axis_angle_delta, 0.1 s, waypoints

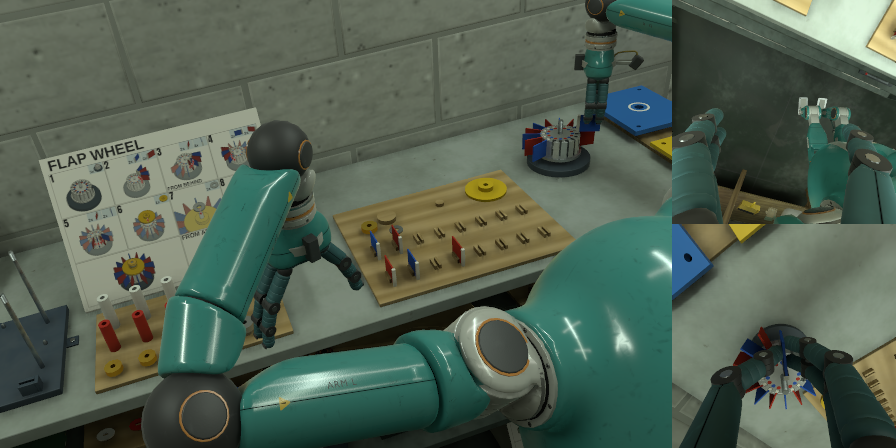R 485 -509 117, -6 8 -100, -63 77 10, 0, tips 0 -8 145, 12 6 147, -12 8 146. L 311 319 208, 0 0 -100, 0 -100 0, 126, tips 0 75 145, 12 -74 147, -12 -74 147. Base. Camera -270 594 777, 71 -41 -57, -57 -81 -13

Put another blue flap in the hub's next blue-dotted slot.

right position: 0.0 0.0 -0.3; rotation: 0.02 0.00 -1.00 1.5; thumb: 0.0 1.0 -0.5; index: 0.0 -0.9 -0.4; middle: 0.0 -0.7 -0.3
left position: 0.0 0.0 0.0
base: 0.0 0.0 0.0
